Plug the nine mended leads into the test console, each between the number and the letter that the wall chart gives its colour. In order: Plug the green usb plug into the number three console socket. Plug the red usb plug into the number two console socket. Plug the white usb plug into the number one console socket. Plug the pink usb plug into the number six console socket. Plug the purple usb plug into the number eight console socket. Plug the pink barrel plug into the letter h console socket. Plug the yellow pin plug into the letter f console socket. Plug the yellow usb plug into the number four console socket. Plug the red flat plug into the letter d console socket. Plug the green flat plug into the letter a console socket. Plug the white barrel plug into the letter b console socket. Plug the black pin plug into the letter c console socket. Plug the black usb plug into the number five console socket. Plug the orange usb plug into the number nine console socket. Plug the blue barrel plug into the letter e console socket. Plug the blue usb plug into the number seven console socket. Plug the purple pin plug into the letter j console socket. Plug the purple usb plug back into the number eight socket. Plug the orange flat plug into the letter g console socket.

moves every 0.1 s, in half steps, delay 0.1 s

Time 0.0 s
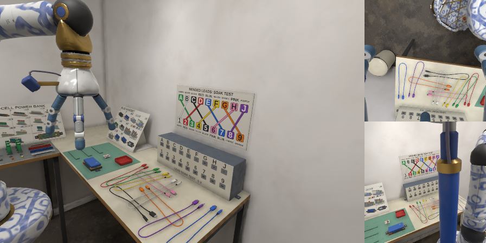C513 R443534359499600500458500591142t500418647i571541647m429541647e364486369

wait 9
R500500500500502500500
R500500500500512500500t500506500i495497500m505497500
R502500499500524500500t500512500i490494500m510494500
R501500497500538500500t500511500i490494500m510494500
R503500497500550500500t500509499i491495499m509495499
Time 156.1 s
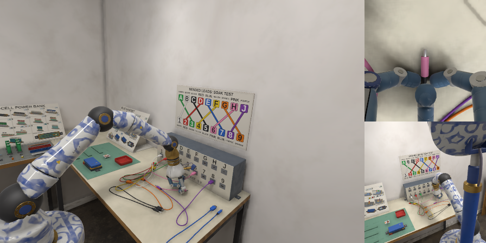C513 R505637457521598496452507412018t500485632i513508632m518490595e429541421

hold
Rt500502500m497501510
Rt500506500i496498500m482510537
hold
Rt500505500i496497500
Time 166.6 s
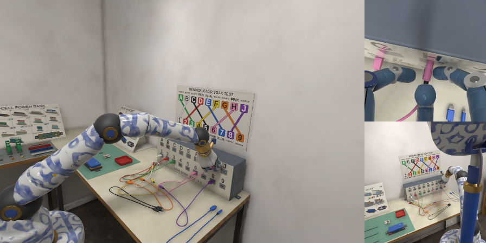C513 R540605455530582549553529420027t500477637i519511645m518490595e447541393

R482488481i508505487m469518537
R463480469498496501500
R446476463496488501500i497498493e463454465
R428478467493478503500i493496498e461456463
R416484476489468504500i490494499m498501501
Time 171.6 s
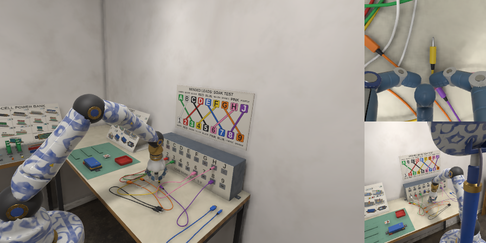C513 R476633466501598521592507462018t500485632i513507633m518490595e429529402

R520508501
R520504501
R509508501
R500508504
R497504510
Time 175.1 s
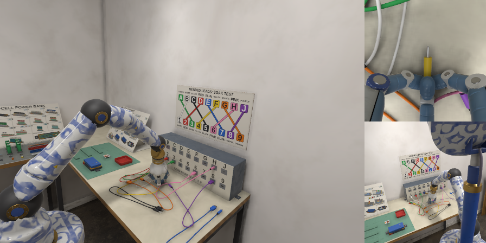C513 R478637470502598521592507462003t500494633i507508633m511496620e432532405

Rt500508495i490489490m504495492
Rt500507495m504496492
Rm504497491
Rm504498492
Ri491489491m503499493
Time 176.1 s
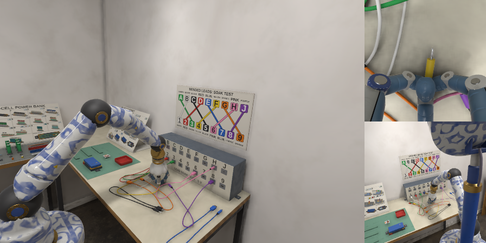C513 R478635470502598521592507462009t500495633i507509632m519489603e430531404

R503418501502502499500
R515412499504510500500
R530418495508518504500
R541438489512526504500
R543456484516532503500
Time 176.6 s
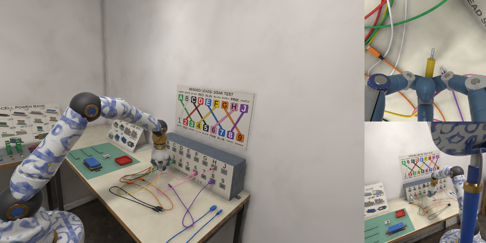C513 R482614469503597525588509454009t500495633i507509632m519489603e426526399

R542466480515536501500
R541470478515536501500
R541472478516534498500
R541474478516534496500
R542480482516534496500
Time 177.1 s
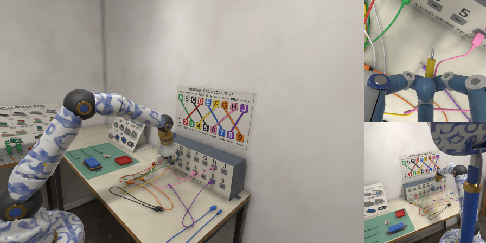C513 R494605464513592537569518430009t500495633i507509632m519489603e424523394

R547486489515534494500
R561504503515532494500
R565522519513528495500
R557532526507518495500
R540530526503508497500
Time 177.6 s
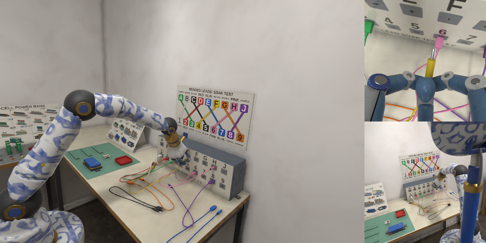C513 R509606465527587542548526416009t500495633i507509632m519489603e429526397

R525522521503504497500
R516516513
R509508507
R506504504
R503502503
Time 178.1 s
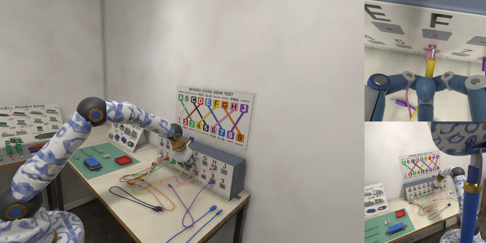C513 R515610469530586542546526415009t500495633i507509632m519489603e432530400

hold
R500500500500502500500
hold
R498500501
hold
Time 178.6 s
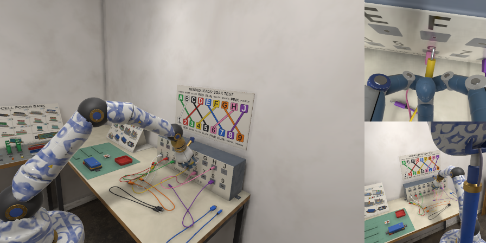C513 R515611469530585542545526415009t500495633i507509632m519489603e432530400

hold
R504500505
R506500511
R506500511
R505498507
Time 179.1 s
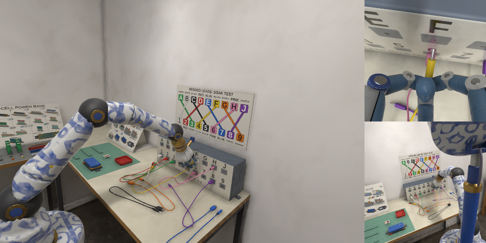C513 R516611471530586542545526415009t500495633i507509632m519489603e433531401

R506498504
R506498504
R506496504
R503494503
R501492502
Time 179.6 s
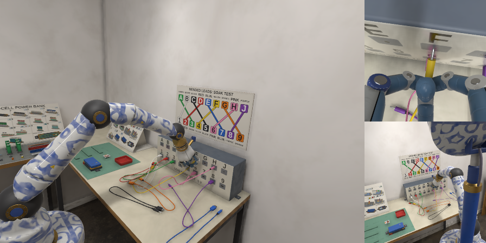C513 R517610472530586542545526415009t500495633i506509632m519489603e434532402

R501490502
R503488501501500497500
R504488500505500496500
R505486502505500496500
R505486502505500496500
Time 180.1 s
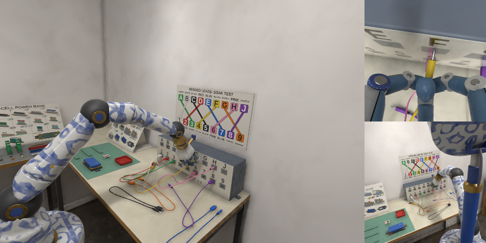C513 R517608472531584544546527415009t500495633i505510632m519489603e433531401

R505486502507500495500
R507486502507500495500
R507490502
Rm499500496
hold
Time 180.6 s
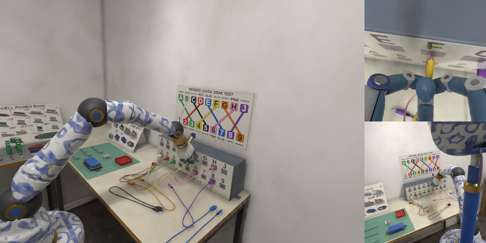C513 R518605473533582547547529416009t500495633i504510631m519489603e433530400

Ri494490493
Rm499500496
hold
Rt500505496i494490494m499501497
hold
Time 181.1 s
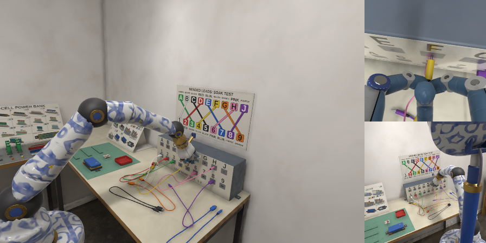C513 R518606473533582547547529416008t500495633i504510631m518489596e433530400

hold
R509496507
R515496511
R518494513
R517494511
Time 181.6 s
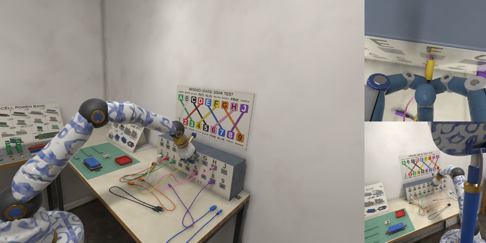C513 R519605473533582546547529416008t500495633i504510630m517490595e434532401

R514498510
R514496508
R514498510
R514500508
R510502505t500503498
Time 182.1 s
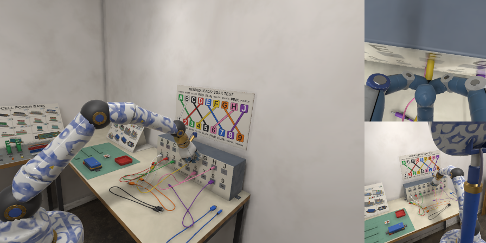C513 R519605474533582546547529416008t500495632i504510630m517490595e434532401

R507502502
R505502502
hold
hold
Rt500495499i506503503
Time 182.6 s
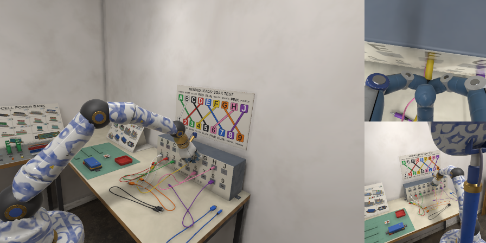C513 R519605474533582547547529416008t500494633i504509630m517490595e434532401

Rt500494501i510501506
Rt500494501i511499506
Rt500494501i512499505
Rt500494501i512499505
Rt500493501i509501504
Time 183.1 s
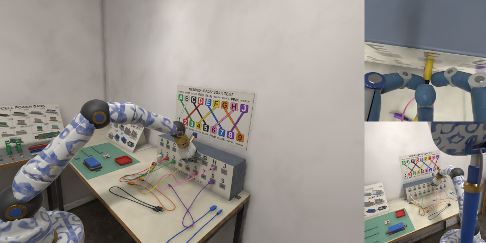C513 R520605474534582547547529416018t500488632i517509636m517490595e434532401

Rt500490504i499501502
Ri494500502
Rt500495504i494501502
Rt500498502i495499501
Ri498499502
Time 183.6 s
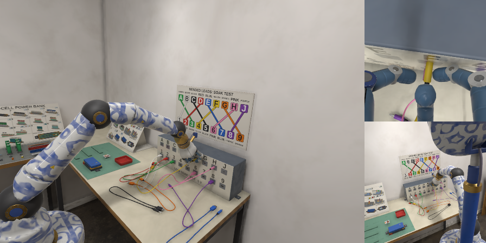C513 R520605474534582547546529416026t500477636i517510641m517490595e434532401

Ri500499502
R499498498t500510496i496497491m491505518
R489492487m476514533
R474484476m477513530
R452478469498496501500i498498495m480512519e467464468
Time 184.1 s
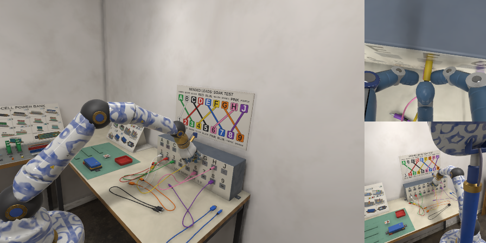C513 R519605473534582547546529416008t500485633i513508635m506497618e432529399

R438476465494494502500i499499498m487508510e457460465
R423478476491490505500i501500500m492504506
R412482492488488507500i501500501m496502503
R412488516486484507500
R416492538485482510500
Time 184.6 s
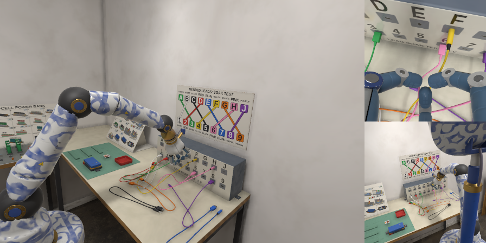C513 R499599467528585544552525418011t500487633i512506632m488507632e419520393

R420496555482480509500
R424498565482480509500
R427500568484482508500
R430500569483482506500
R430504569482482504500
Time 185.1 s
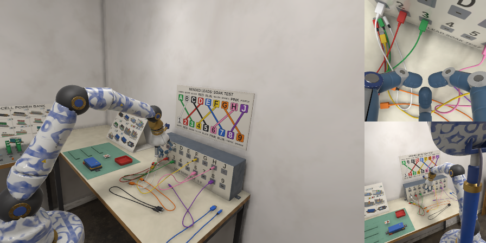C513 R478599482515593534564517425011t500487633i512506632m488507633e417523403

R432510568484482504500
R437524566484482504500
R446538561486484503500
R464548546491490503500
R480548527496494501500
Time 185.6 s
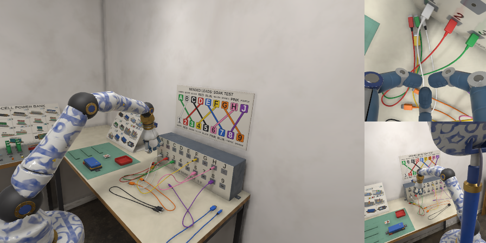C513 R462605499507597521575509434011t500487633i512506632m488507633e418531417

R490536514498496501500
R495524508
hold
R500502500
hold
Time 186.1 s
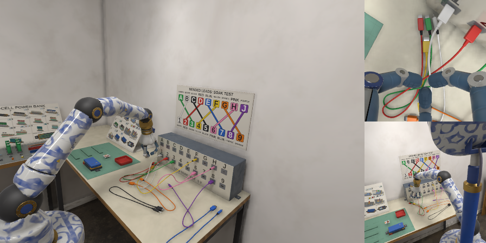C513 R460612502506598520576508436011t500487633i512506632m488507633e418533420

hold
Rm507496501
Rm512493490
Rm512493489
Rm512493489
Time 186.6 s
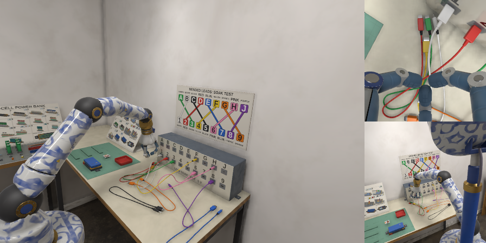C513 R460612502506598520576508436005t500487633i512506632m496502628e418533420

Rm510494488
Rm509495487
Rm509495487
Rm508496486
Rm507496487
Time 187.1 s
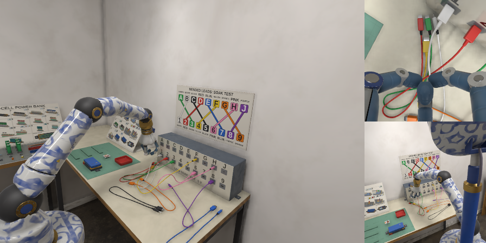C513 R460612502506598520576508436010t500487633i512506633m510494610e418533420

Rm506496487
hold
hold
Rt500505500i495498500m480512535
hold
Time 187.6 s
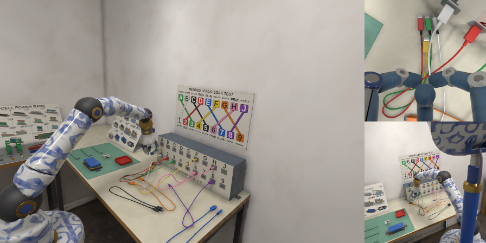C513 R460612502506598520576508436015t500487633i512506633m517490597e418533420

Rt500505500
Rt500506499i495497499
Ri495495499
Rt500504496i496495496m493503508
Rt500505496i496495496
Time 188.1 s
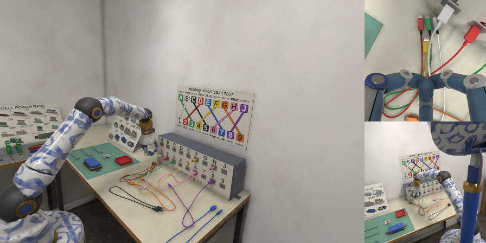C513 R460612502506598520576508436001t500492635i507507635m506498623e418533420

Ri496495495
hold
R502504510508500499500
R502510527523500498500
R500514540531500497500
